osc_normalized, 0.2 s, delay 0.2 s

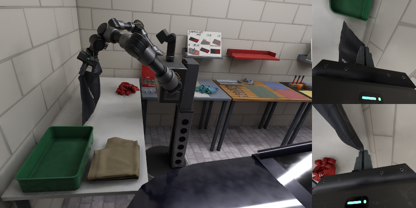R 639 -276 1250, 50 1 -87, 87 0 50, 3. L 635 249 1250, 50 0 -86, 86 1 50, 2. Base. Camera 334 1353 1626, -13 -88 -46, -99 11 7

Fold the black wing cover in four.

[0.000, 0.000, 0.000, 0.000, 0.000, 0.000, 0.94, 0.000, 0.000, 0.000, 0.000, 0.000, 0.000, 0.95, 0.000, 0.000, 0.000]
